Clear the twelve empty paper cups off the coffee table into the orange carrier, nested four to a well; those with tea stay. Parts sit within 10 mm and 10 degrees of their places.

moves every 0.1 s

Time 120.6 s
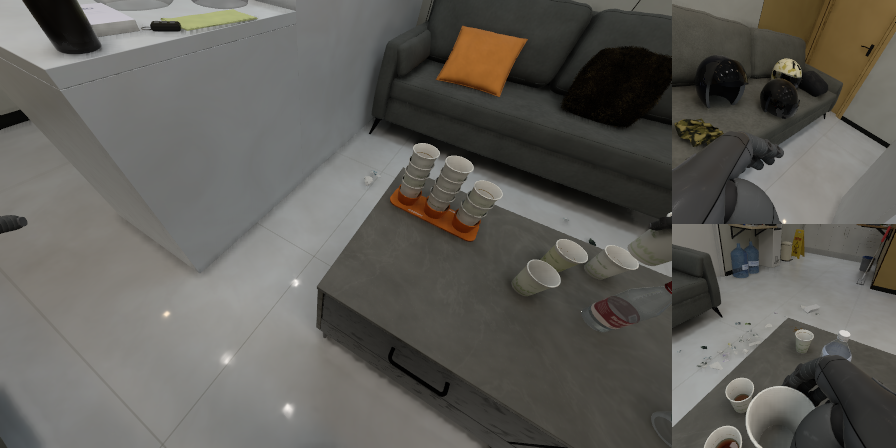C551 R654572320517586548595500467057t515509625i521582626m504581626r488576621l472578609e640541227 L412552285467556576592500540096t515512623i521394624m504394625r487393622l472396602e401483223

R465497546501487500500
R465497546500487500500
R465498546500487500500
R465498546501488500500e482520544
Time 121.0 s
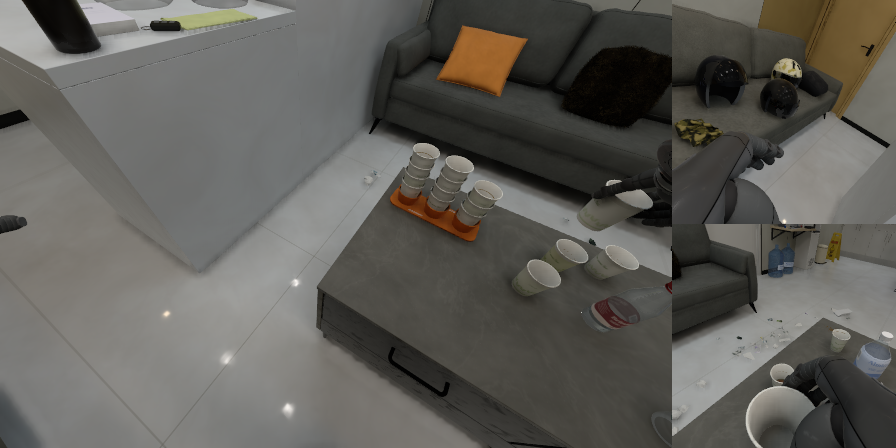C551 R639572339507586550599500485057t515509625i521582626m504581626r488576621l472578609e636552245 L412552285467556576592500540096t515512623i521394624m504394625r487393622l472396602e401483223

R465499547501489500500e479515543
R465500546501490500500l500499500
R464503547501490500500
R465507546501491500500
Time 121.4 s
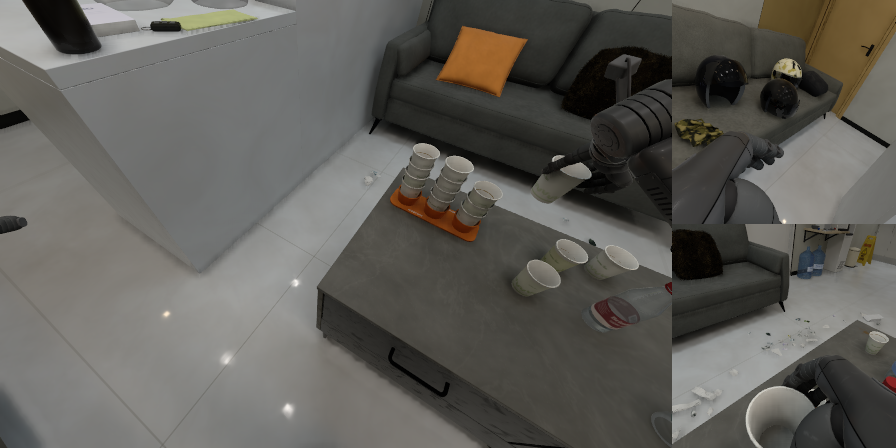C551 R624573359500586551600500500057t515509625i521582626m504581626r488576621l472578609e626558262 L412552285467556576592500540096t515512623i521394624m504394625r487393622l472396602e401483223

R466509545501492500500t500502500
R470512539500493500500
R475516532500495499500i500499500e476505524
R483518521501497499500t500501500
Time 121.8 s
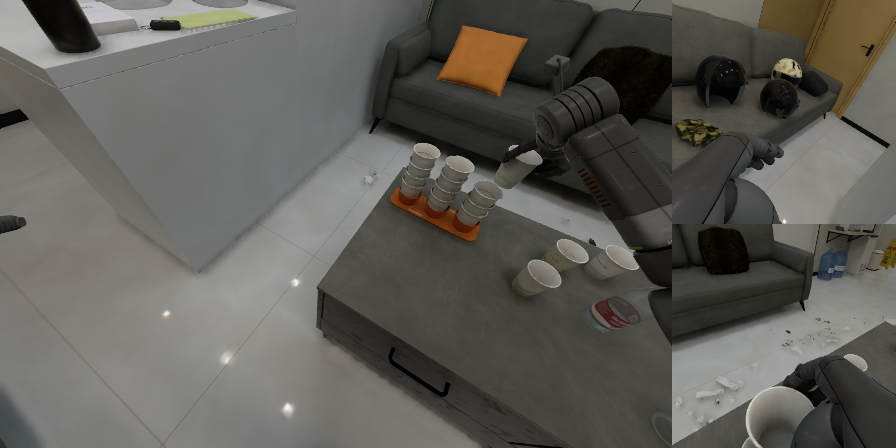C551 R613579374496586551600500508057t515509625i521582626m504581626r488576621l472578609e615561274 L412552285467556576592500540096t515512623i521394624m504394625r487393622l472396602e401483222

R490518512
R496511504
R499504500
hold
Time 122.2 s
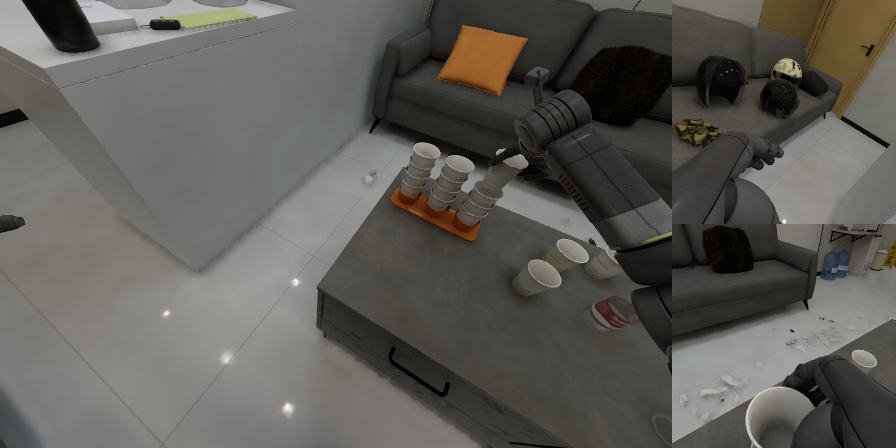C551 R611583376496586551600500509057t515509625i521582626m504581626r488576621l472578609e613563276 L412552285467556576592500540096t515512623i521394624m504394625r487393622l472396602e401483222

hold
R500504500
R501511500500499501500
R500518500
R501521500
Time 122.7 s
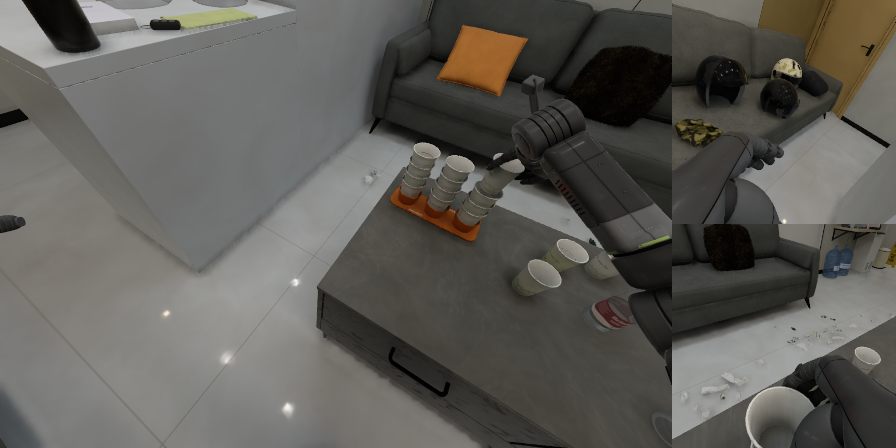C551 R612588376494586551600501510057t515509625i521582626m504581626r488576621l472578609e613565275 L412552285467556576592500540096t515512623i521394624m504394625r487393622l472396602e401483222

R500521500
R499520499
R499516499
R500513499t500501500
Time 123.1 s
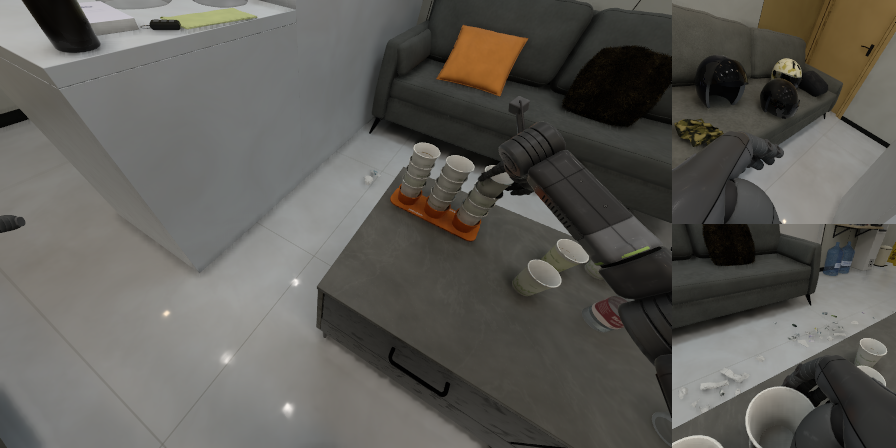C551 R612597376494586551599501510057t515509625i521582626m504581626r488576621l472578609e613568274 L412552285467556576592500540096t515512623i521394624m504394625r487393622l472396602e401483222

R500507499i500499500m500499500
R500504499t500499500i500501500m500501500r500501500l500501500
R499500499i500502500m500502500r500502500l500502500
Rt500498500i500503500m500503500r500503500l500503500
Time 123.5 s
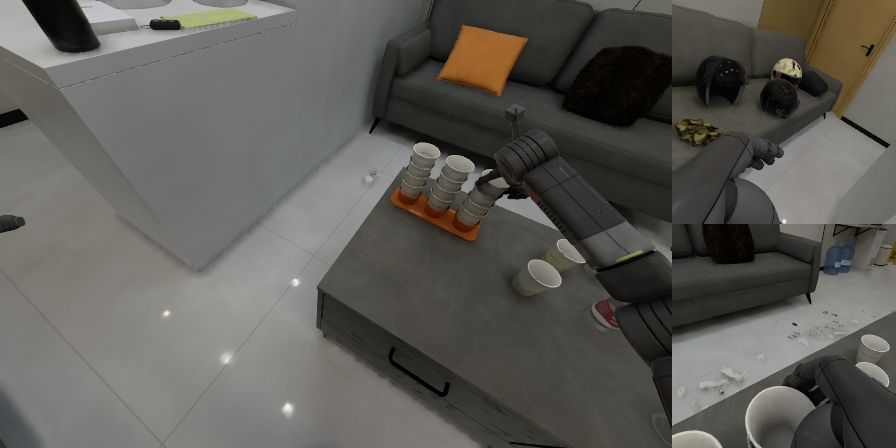C551 R612599376494586551600501510059t515508625i521582626m504582626r488577621l472578609e613570274 L412552285467556576592500540096t515512623i521394624m504394625r487393622l472396602e401483222

Rt500497500i500503500m500503500r500503500l500503500
Rt500494500i500506500m500507500r500507500l500507500
R500498499t500492500i500509500m500510500r500515500l501512499
Rt500495500
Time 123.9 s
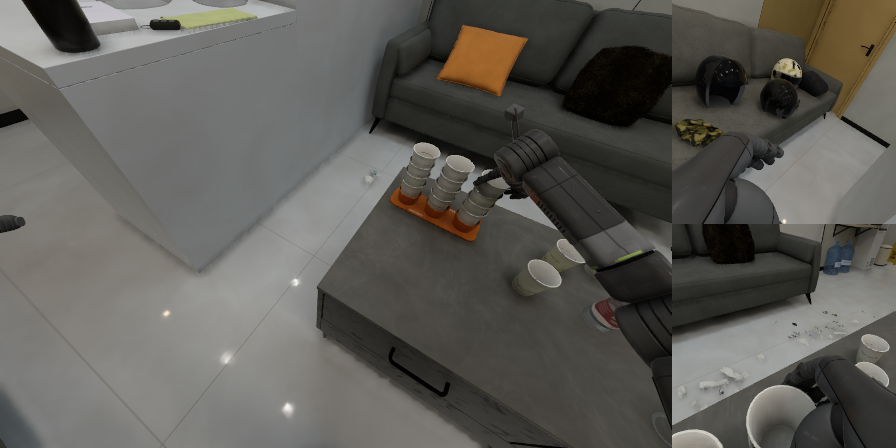C551 R612599376494586551600501510072t515502625i521589626m504589626r488586622l472588609e613570274 L412552285467556576592500540096t515512623i521394624m504394625r487393622l472396602e401483222

hold
R500493499l500503499e500495502
R500486499
R500477495
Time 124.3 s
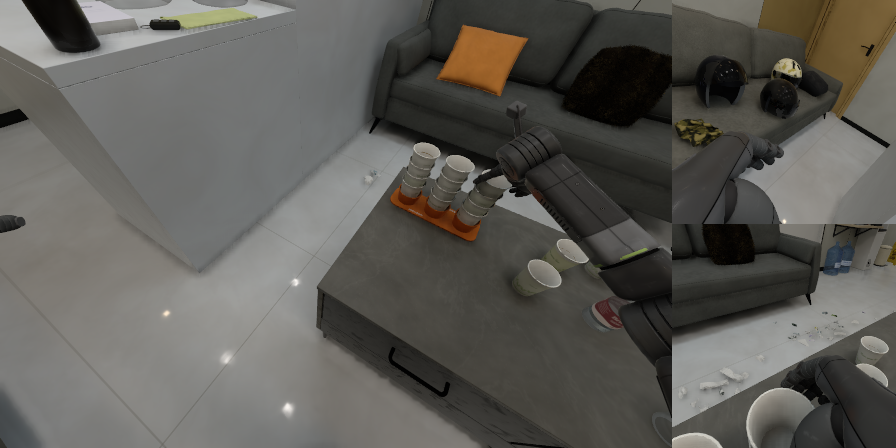C551 R612597376494586551600501510078t515500625i521593626m504594626r488594621l473594607e613568274 L412552285467556576592500540096t515512623i521394624m504394625r487393622l472396602e401483222

R500472490t500498500i500502500m500502500r500503500l500503499
R502472479t500492500i500508500m500508500r500508500l500507497
R504475465500501500500r500508500
R506479456i500505499
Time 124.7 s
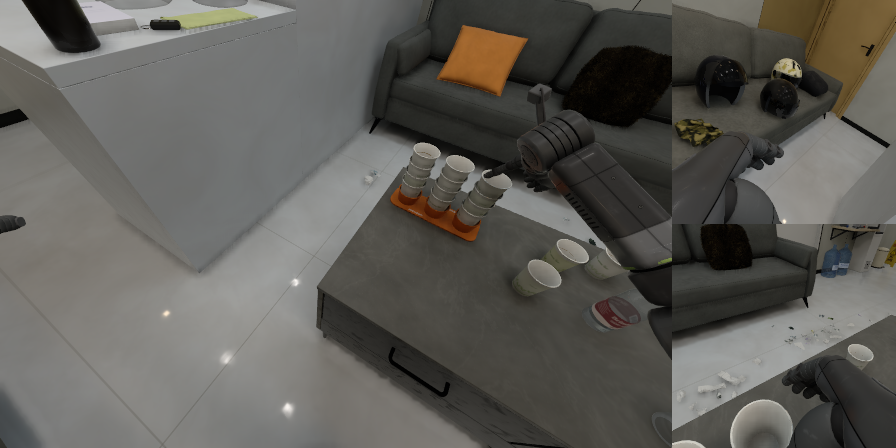C551 R613587368495586551600501509092t515493625i521601626m504600626r488601622l473599605e619565269 L412552285467556576592500540096t515512623i521394624m504394625r487393622l472396602e401483222

R506482452500501500500e528489468
R506485455500501500500l499502499e525487469
R505488461e520488473
R503491469e514490479
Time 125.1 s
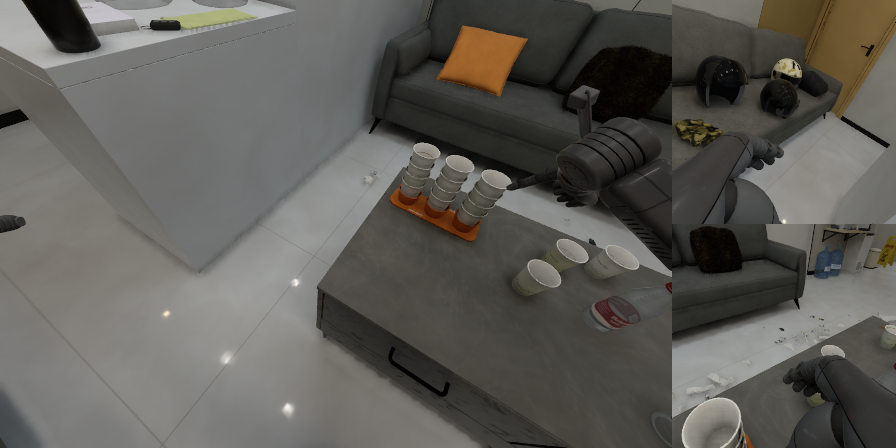C551 R615581351496585552600500508094t515492624i521602625m504601626r488602622l472601604e629560257 L412552285467556576592500540096t515512623i521394624m504394625r487393622l472396602e401483222

R502493475
R501495484
hold
hold
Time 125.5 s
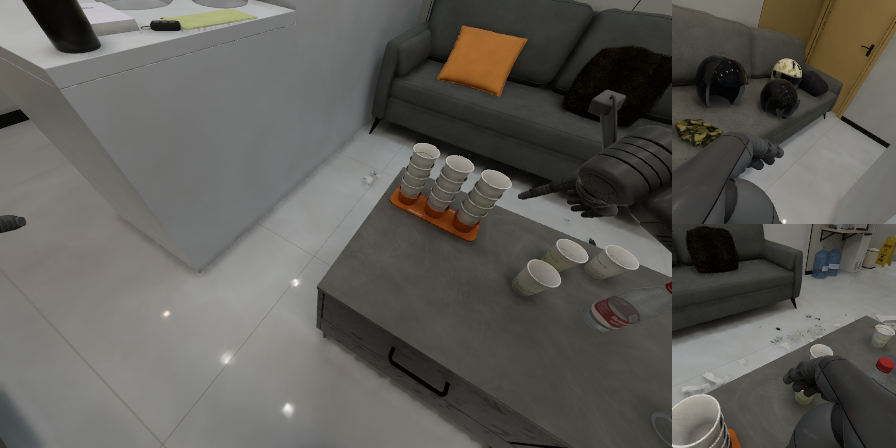C551 R616579344495585552600500508094t515492624i521602625m504601626r488602622l472601604e632558252 L412552285467556576592500540096t515512623i521394624m504394625r487393622l472396602e401483223

hold
R500498499
hold
hold
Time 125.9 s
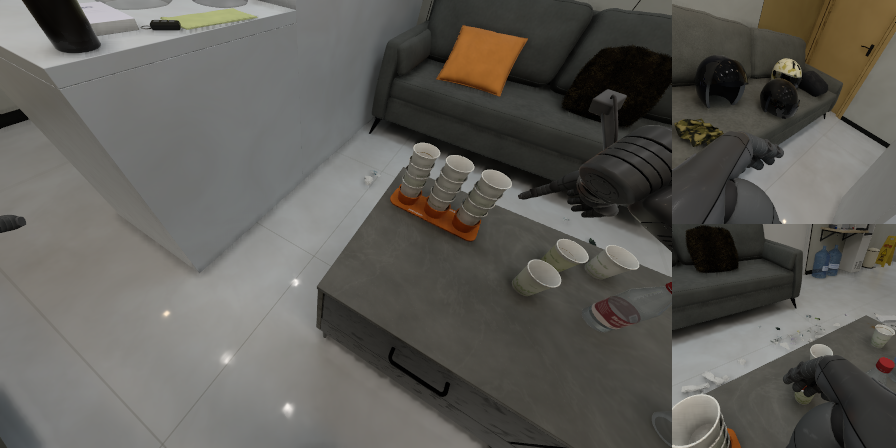C551 R616579344495586551600501508094t515492624i521602625m504601626r488602622l472601604e632558251 L412552285467556576592500540096t515512623i521394624m504394625r487393622l472396602e401483222

hold
hold
hold
hold
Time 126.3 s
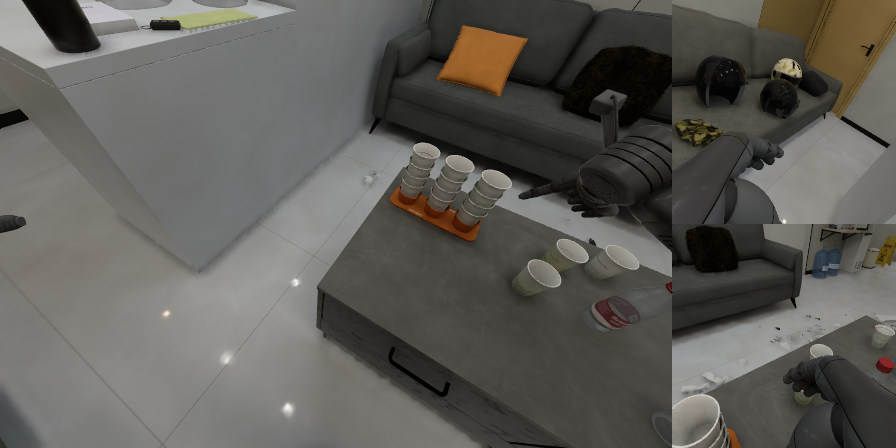C551 R616579344495586551600501508094t515492624i521602625m504601626r488602622l472601604e632558251 L412552285467556576592500540096t515512623i521394624m504394625r487393622l472396602e401483222

hold
hold
hold
hold
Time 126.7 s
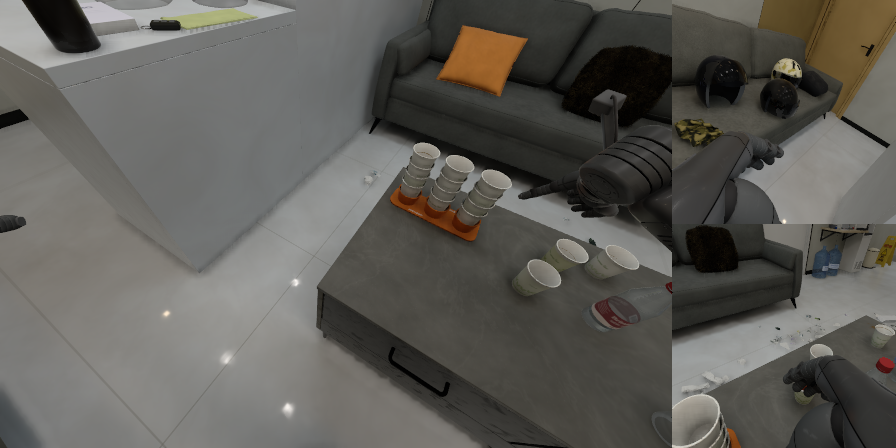C551 R616579344495586551600501508094t515492624i521602625m504601626r488602622l472601604e632558251 L412552285467556576592500540096t515512623i521394624m504394625r487393622l472396602e401483222

done
